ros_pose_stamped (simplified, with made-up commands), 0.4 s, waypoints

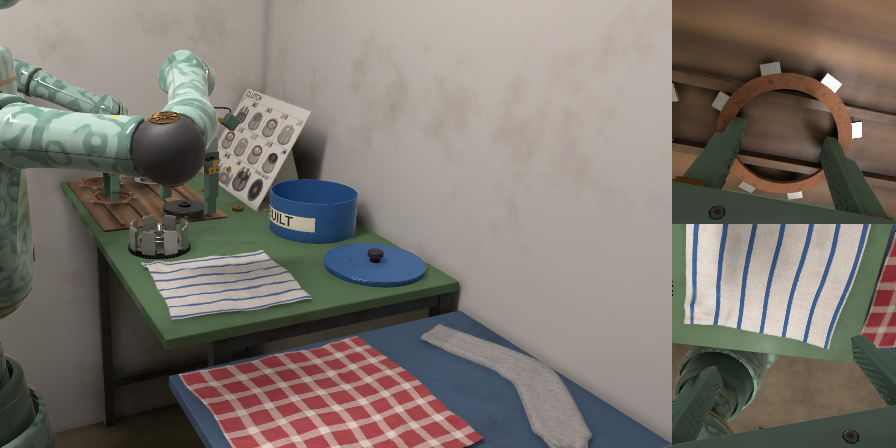R 406 -176 187, 0 0 -100, 43 -90 0, 110. L 353 425 24, 0 0 -100, 9 -100 0, 64. Base. Camera 146 -1289 537, 42 85 -32, 90 -42 7
right_pose: {position: {x: 0.4064, y: -0.1757, z: 0.1872}, orientation: {x: -0.975, y: -0.223, z: 0.001, w: 0.001}}
right_gripper: {position: 0.1100}
left_pose: {position: {x: 0.3526, y: 0.4249, z: 0.0237}, orientation: {x: 0.999, y: 0.046, z: -0.001, w: 0.001}}
left_gripper: {position: 0.0645}
base: {forward: 0.0000, left: 0.0000, turn_left: 0.000}

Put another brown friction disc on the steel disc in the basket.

right_pose: {position: {x: 0.4058, y: -0.1751, z: 0.1867}, orientation: {x: -0.975, y: -0.221, z: -0.003, w: 0.004}}
left_pose: {position: {x: 0.3526, y: 0.4249, z: 0.0337}, orientation: {x: 0.999, y: 0.047, z: 0.000, w: 0.001}}
left_gripper: {position: 0.0696}
base: {forward: 0.0000, left: 0.0001, turn_left: 0.000}
